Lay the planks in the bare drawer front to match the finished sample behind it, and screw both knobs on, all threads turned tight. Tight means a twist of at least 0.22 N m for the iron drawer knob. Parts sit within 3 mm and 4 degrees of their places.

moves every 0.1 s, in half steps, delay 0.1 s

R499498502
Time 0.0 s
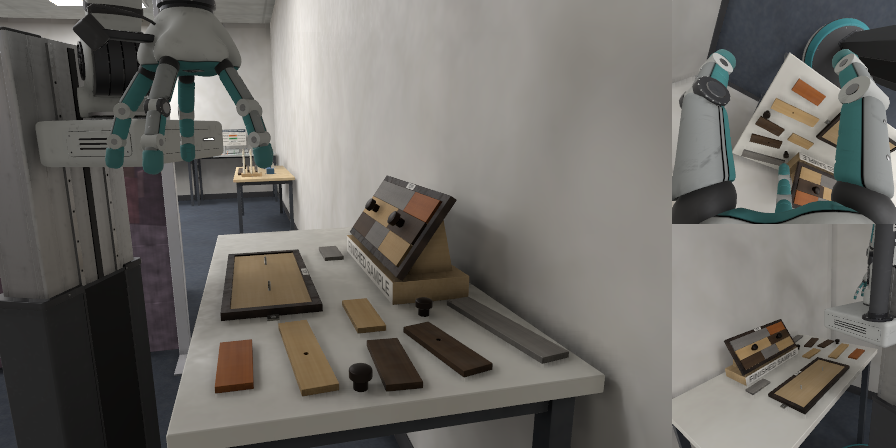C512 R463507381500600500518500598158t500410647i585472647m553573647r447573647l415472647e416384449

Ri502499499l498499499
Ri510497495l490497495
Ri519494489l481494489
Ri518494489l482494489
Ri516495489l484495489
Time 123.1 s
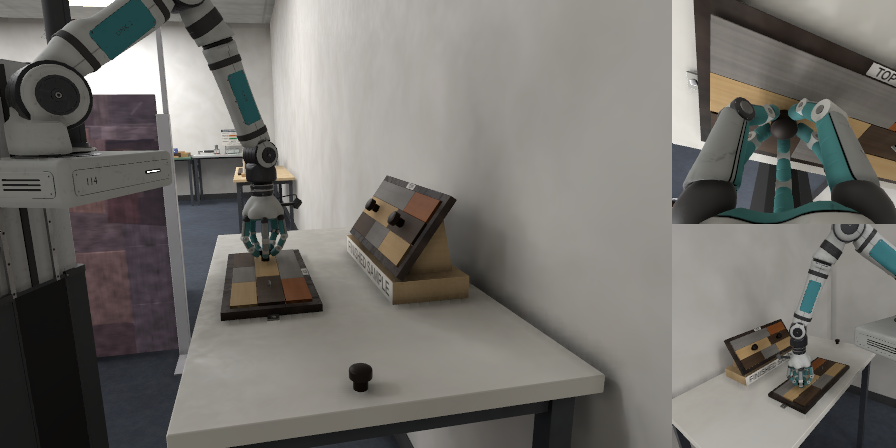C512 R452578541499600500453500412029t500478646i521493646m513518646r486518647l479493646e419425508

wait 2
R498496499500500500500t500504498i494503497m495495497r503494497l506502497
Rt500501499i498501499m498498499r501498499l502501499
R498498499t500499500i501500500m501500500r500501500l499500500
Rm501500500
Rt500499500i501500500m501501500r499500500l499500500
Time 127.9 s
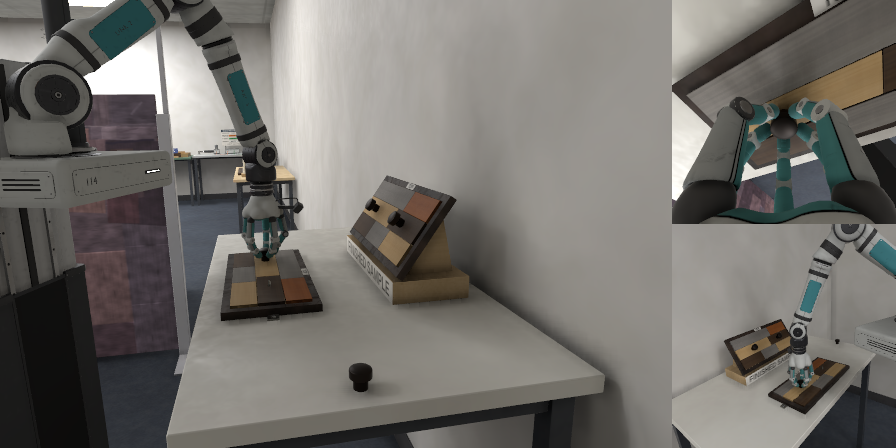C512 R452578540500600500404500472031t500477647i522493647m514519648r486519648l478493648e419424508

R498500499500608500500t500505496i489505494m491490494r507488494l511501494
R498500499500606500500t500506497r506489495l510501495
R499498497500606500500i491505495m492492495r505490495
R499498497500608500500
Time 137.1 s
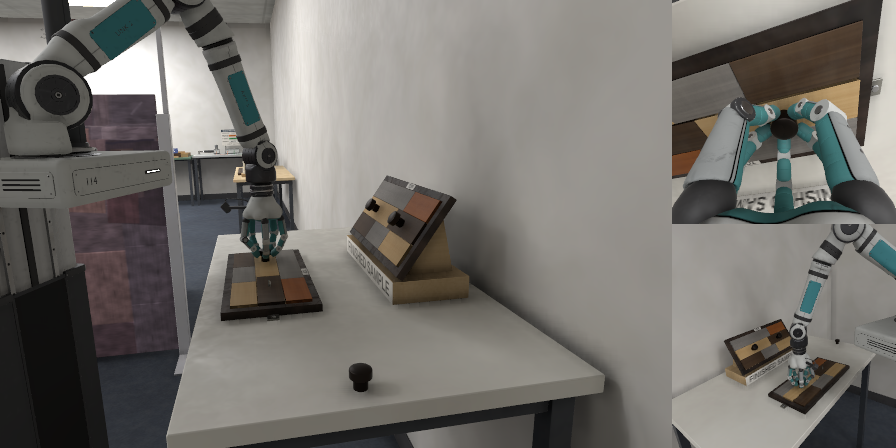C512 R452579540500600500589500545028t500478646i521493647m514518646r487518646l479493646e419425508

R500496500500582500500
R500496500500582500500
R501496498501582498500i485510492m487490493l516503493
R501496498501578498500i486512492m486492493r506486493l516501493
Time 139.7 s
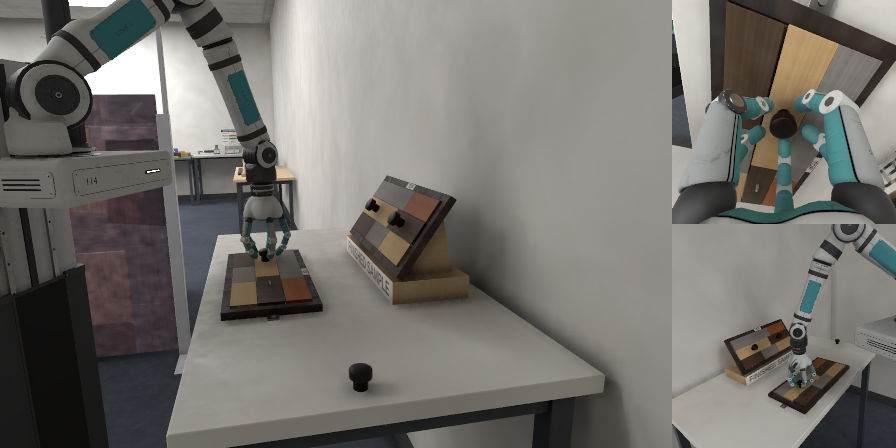C512 R452579541500600500590500457051t500467646i532489646m519527646r481527647l467490646e419425508

Rr499500500
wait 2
R497482491501498498500
R495466479
R490470447500494500500
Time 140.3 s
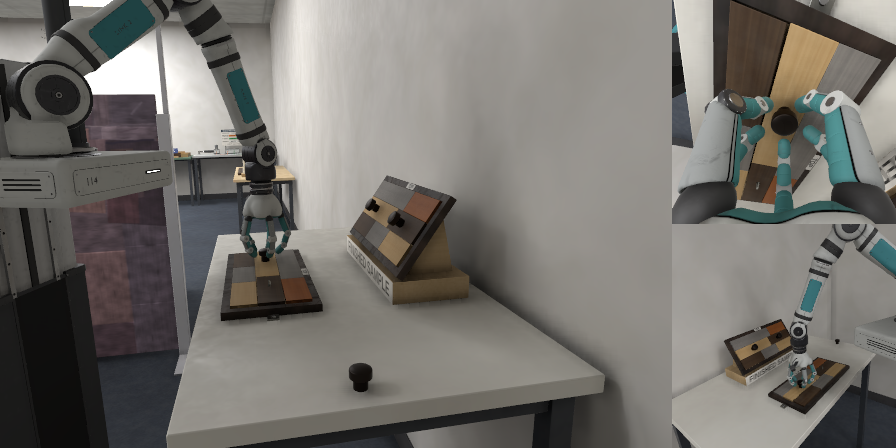C512 R452576540500600500591500458052t500466646i532490646m520528646r480527647l468489646e419424507

R486486413500488500500t500499500m501500500l499500500
R485496393500484500500
R484500388500484500500
R484498388500484500500
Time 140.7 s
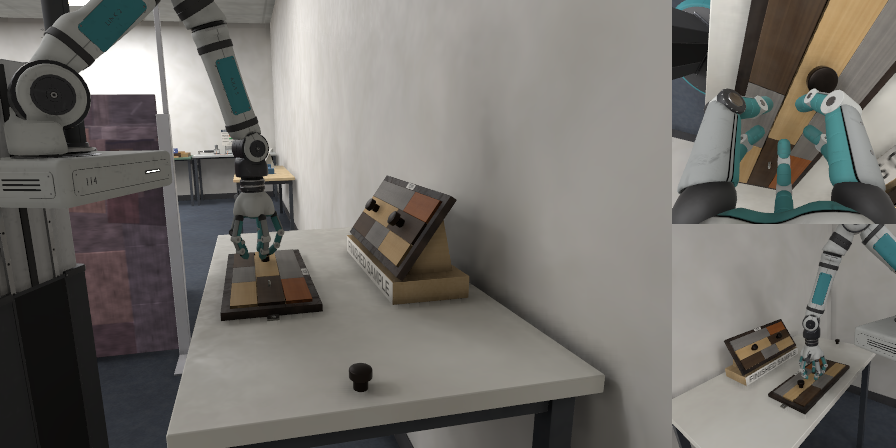C512 R449574521500600501594500466053t500466647i533490646m520528646r480527647l467489646e418417498

R481498388497484501500i500499500m500501500r499501500
R481500388497484501500
R484500388498484499500
R484498388498484499500i501500500
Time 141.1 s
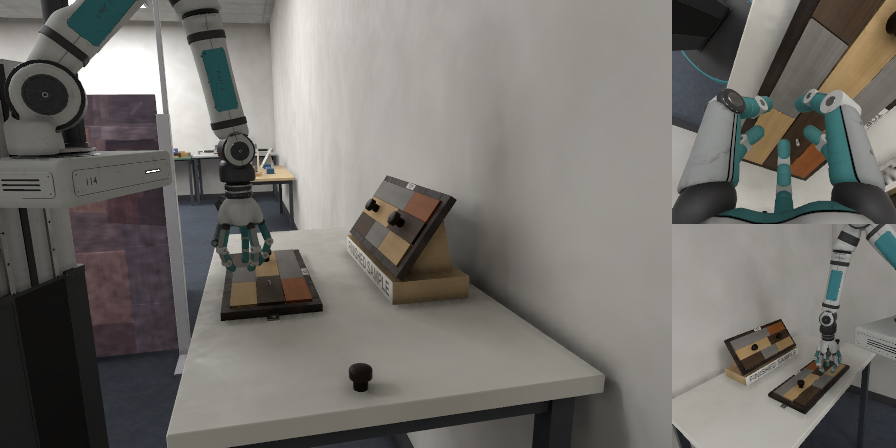C512 R446574497500600500598500478054t500465647i533489646m520528646r480528647l467489646e420413486

R484498388500484500500t500499500l499500500
R491498388500484500500
R499498386498484499500
R513498388497484501500
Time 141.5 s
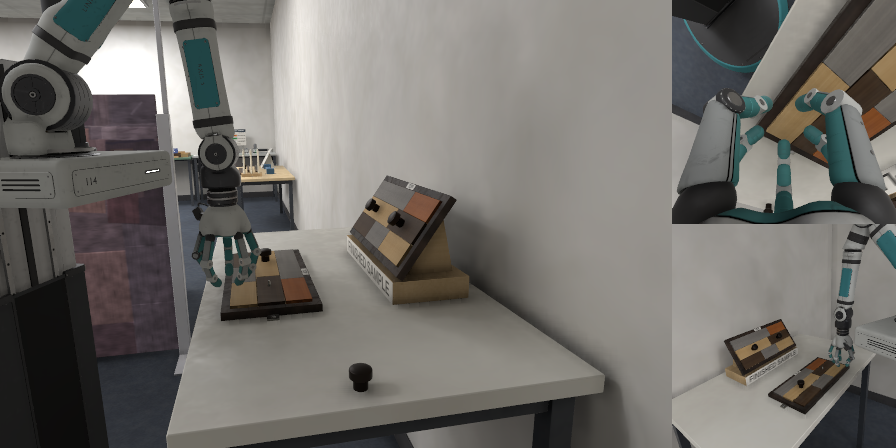C512 R444573473500600501599500490054t500465647i534489646m520528646r479528647l466489646e422411471

R526500390497482501500
R540500394498482499500
R551498399498482499500
R564498405497482501500
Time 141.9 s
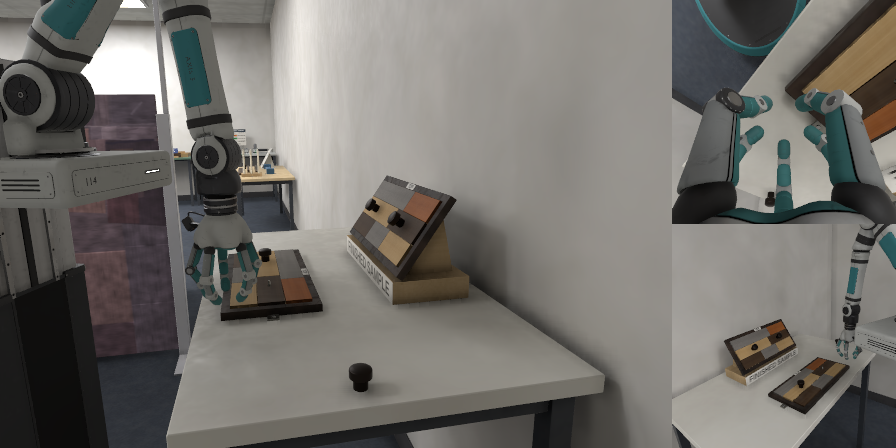C512 R450574451500600501600500503055t500464647i534489646m520528646r479528647l466489646e424412456

R575498413497484501500
R582498420498484499500
R585498427498484499500
R586498430498484499500
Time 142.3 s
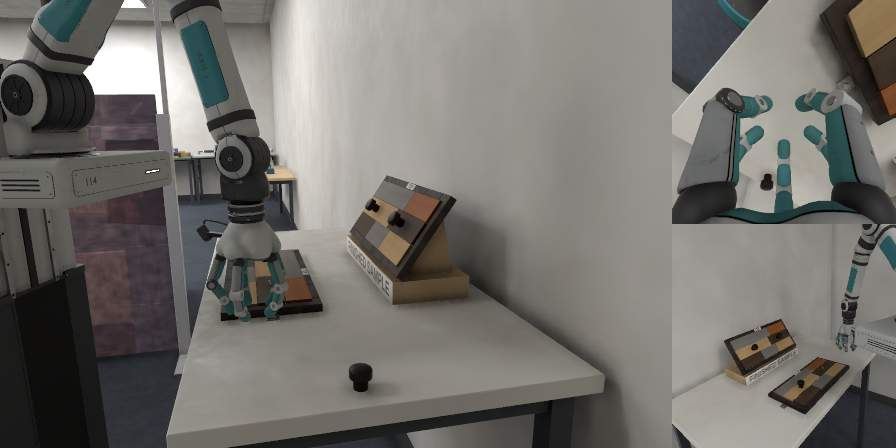C512 R466574433500600500599500515055t500464647i534489646m520528646r479528647l466489646e427416445

R586498430498484499500
R586498430500484500500
R586498430500486500500
R586500430498486499500
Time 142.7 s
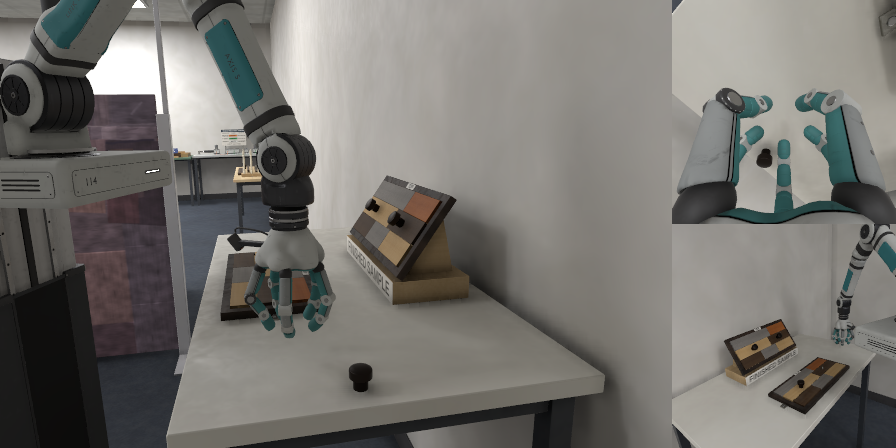C512 R485574418499600501596500527055t500464647i534489646m520528646r479528647l466489646e433424438

R585500431498484499500
R581498434498484499500
R572498440499486497500
R550508459499492497500
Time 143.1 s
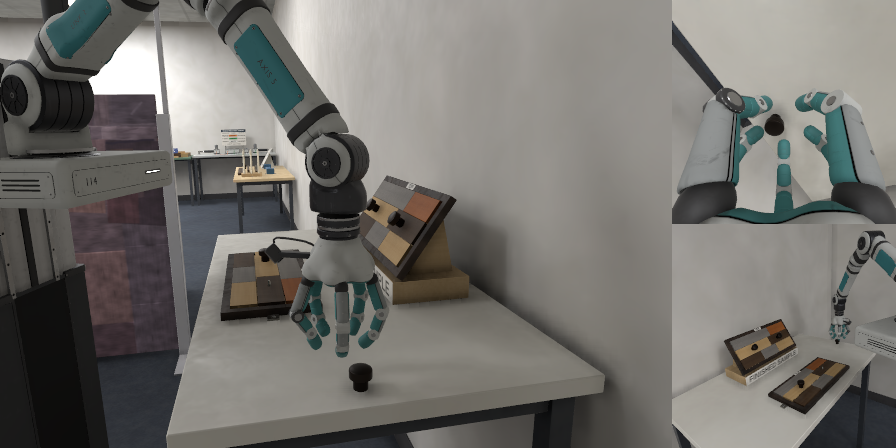C512 R503574403499600500592501538055t500464647i534489646m520528646r479528647l466489646e439435432

R526516476498496499500
R508512491
hold
R499498502
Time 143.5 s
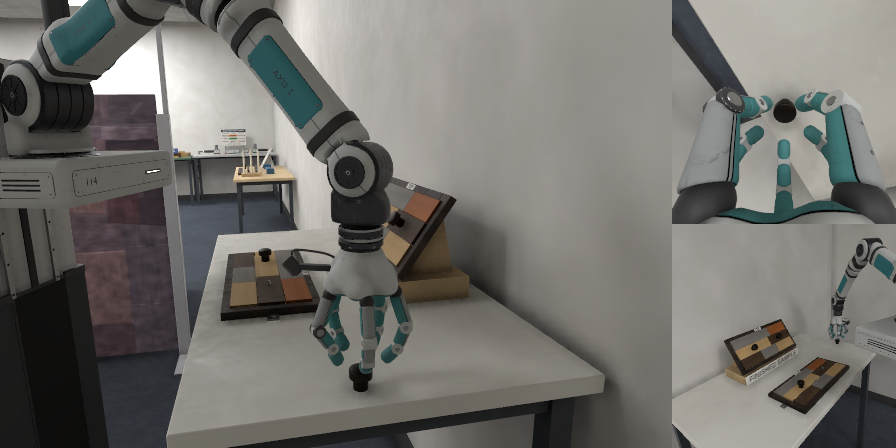C512 R509576398500600500591500541055t500464647i534489646m520528646r479528647l466489646e443442429

hold
hold
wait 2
R498498503
hold
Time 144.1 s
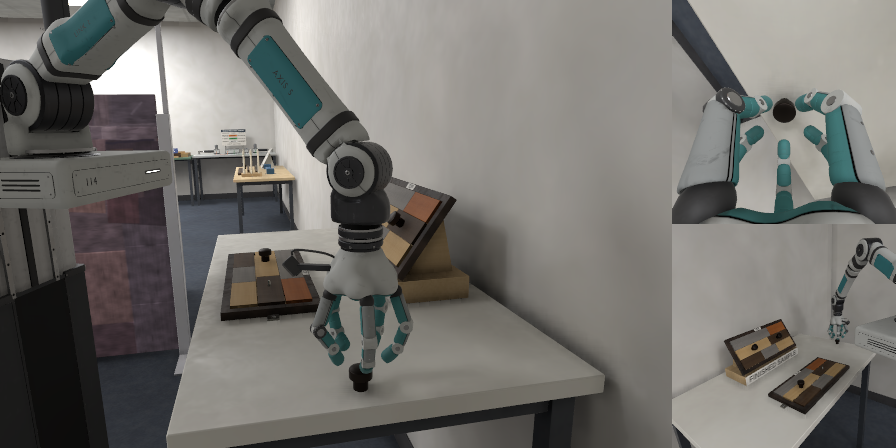C512 R509576398500600499591500541055t500464647i534489646m520528646r479528647l466489646e443442429

hold
hold
R496518499t500503500i497501500m498498500r502497500l503501500
R496536499t500505500i496501500m498496500r503497500l504501500
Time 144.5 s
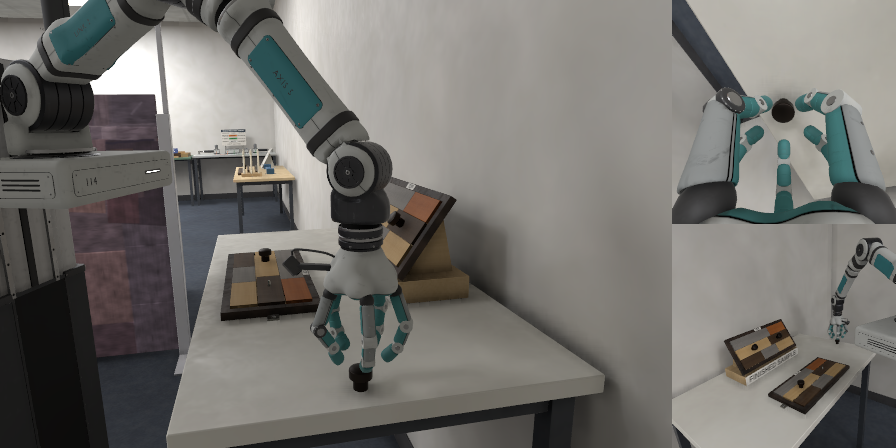C512 R509577399500600499591500541055t500465647i534489646m520528646r479528647l466489646e443442429

R496538499m498497500l504501500
R498528499t500503499i496502499m498496499r503495498l505501499
R498514499t500501500i499500500m500499500r500499500l501500500
Ri499500500l501500500
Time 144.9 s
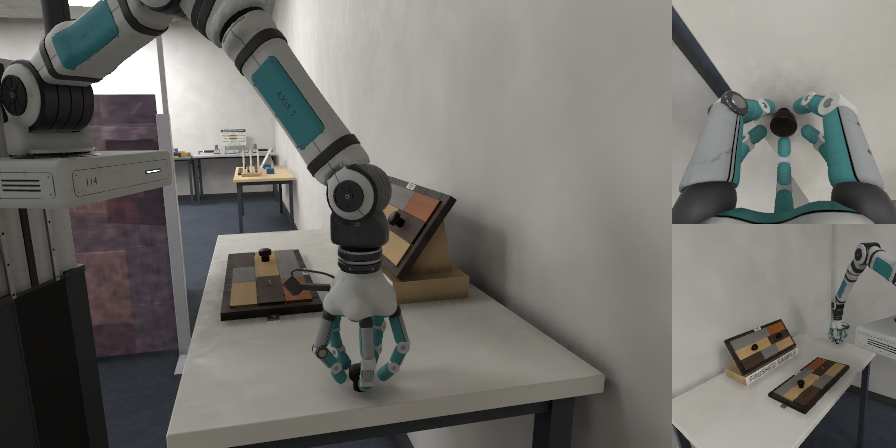C512 R509584399500600500591500541045t500470646i529490646m518525646r483524646l471491646e445446428

Rm500501501
Rt500501500m499500500r501499500
Rt500504500i496502500m497497500r503496500l504501500
Rt500505500m497496500
Ri496502500r503496500l504501500
Rt500505500i496501500m497496500r503496500l504502500
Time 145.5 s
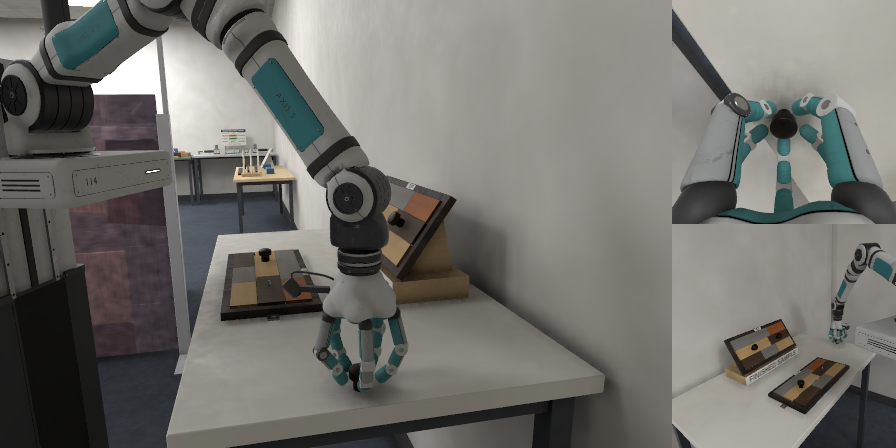C512 R509584399500600499591500541039t500473646i527491646m516523646r484522647l473491646e445447428

Rt500505500i496501500m497496500r503496500l504502500
Ri496501500m497496500r503496500l504502500
Rt500499500i496501500m497496500r501499500l504501500
Ri495501500m500499500r500500499l505501500
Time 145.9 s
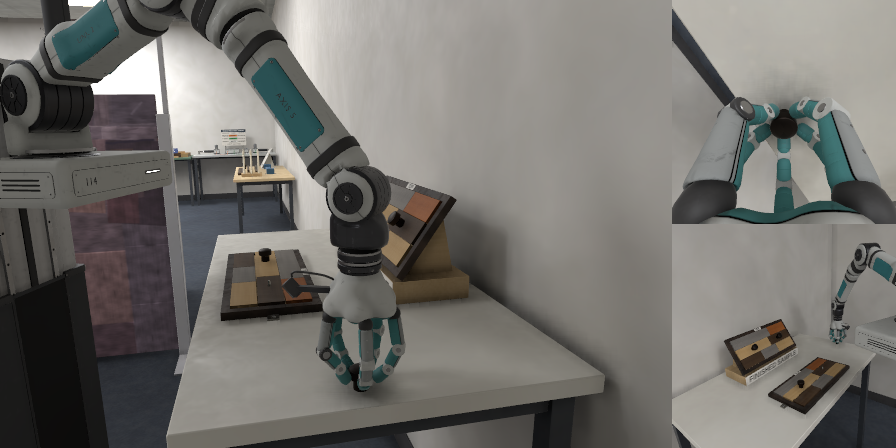C512 R509584399500600499591500541031t500477647i523493647m514519647r486519648l477493647e445447428

Rt500504498i497501498m498496498r504495497l503501498
Rt500508497i492503496m495493495r507491495l508502496
Rt500511496i488504493m492489493r509488493l512504493
hold
hold
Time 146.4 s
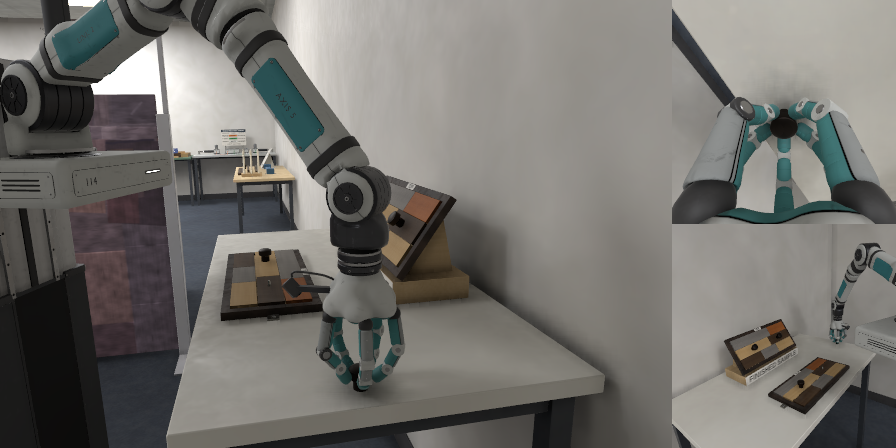C512 R509584399500600499591500541028t500478646i521493646m513518646r487518647l479493646e445447428

R497478501
R498456503501498498500
R492438516501488498500
R482436531500474500500
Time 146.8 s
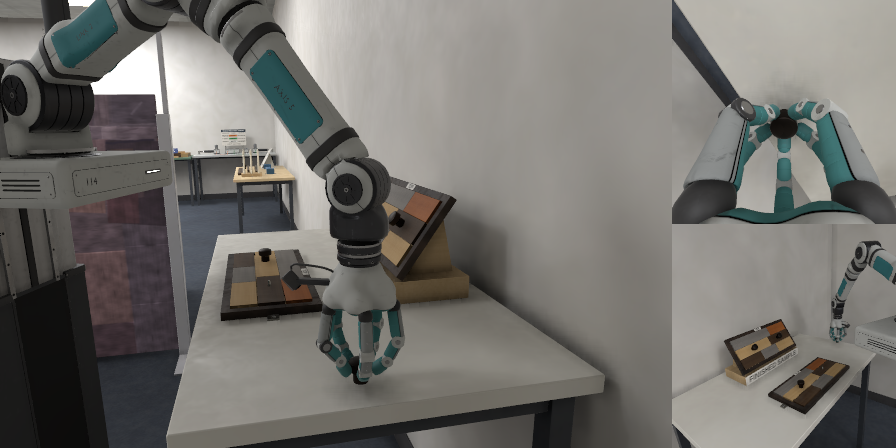C512 R509580399500600500591500541028t500478647i521493646m513518646r487518646l479493646e444444429

R475456548500458500500
R469482561501446503500
R464496568501440503500
R464498568500440500500
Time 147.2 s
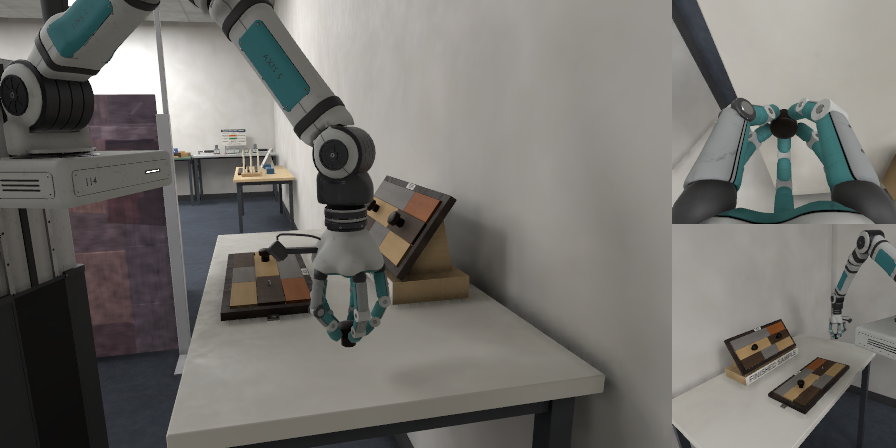C512 R504571409500600500575500566028t500478647i521493646m513518646r487518646l479493646e439433435

R464498568500442500500
R464498568500442500500
R464498568502440501500
R463498566502440501500
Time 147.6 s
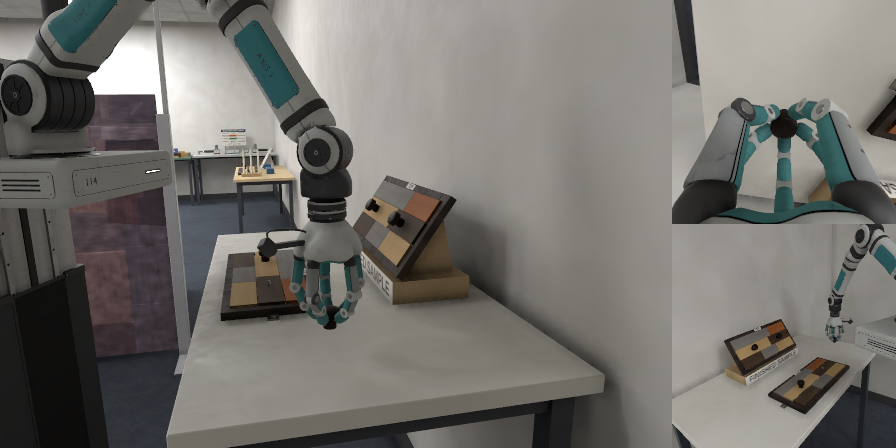C512 R496571423500600499540500592028t500478647i521493646m513518646r487518646l479493646e437427442

R464498565500442500500t500510495i489504494r508488493l511503495
R465498566500442500500
R464496568502442501500
R463498566502440501500
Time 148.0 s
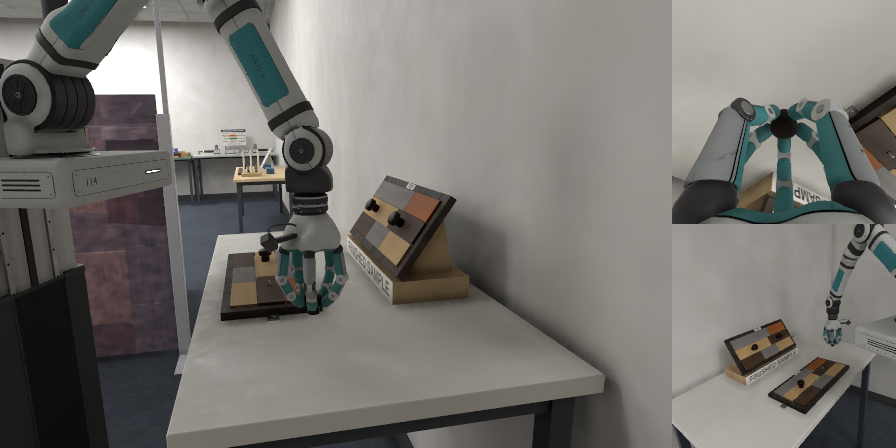C512 R489571438500600499496501600028t500478646i521493646m513518646r487518646l479493646e435423449

R463498566502440501500
R464498568500442500500
R465498566501442498500
R464498565503440499500
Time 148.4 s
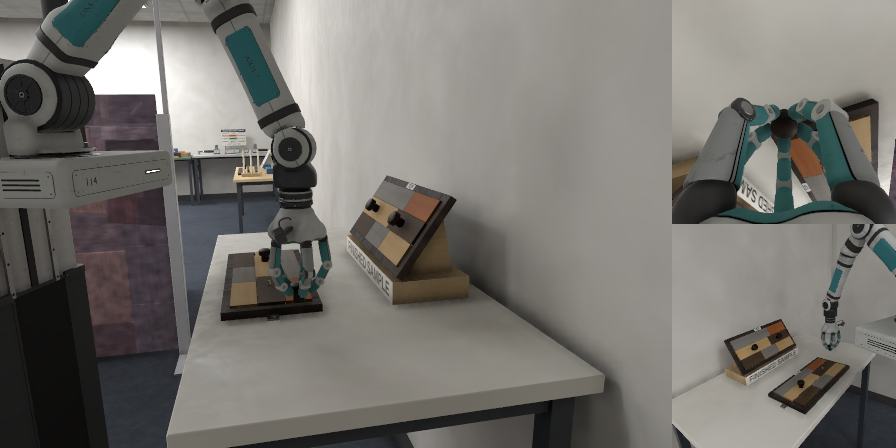C512 R482571453500600499453500589028t500478646i521493646m513518646r487518646l479493646e432419457

R464498565502440501500i490504495l510502495
R465498566500442500500
R464498568500442500500
R463498566502442501500
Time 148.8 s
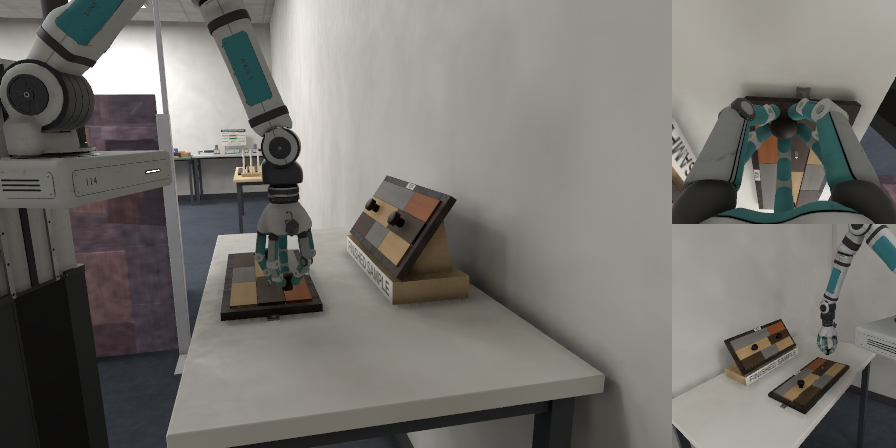C512 R475571467500600500420500560028t500478646i521493646m513518646r487518646l479493646e430417465

R464498565502442501500
R465498563503442499500
R466498561503446499500
R469500554500452500500
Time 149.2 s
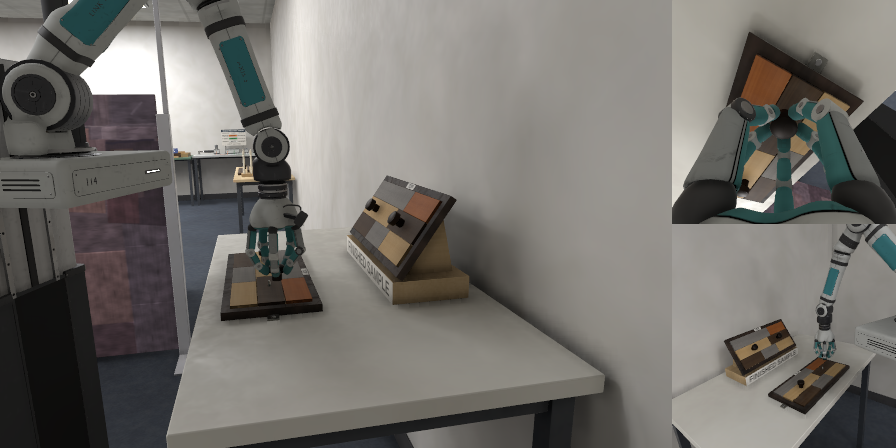C512 R467571482500600500402500520028t500478646i521493646m513518646r487518646l479493646e427415473

R478502540500464500500
R485506526502476501500
R491504511502488501500
hold
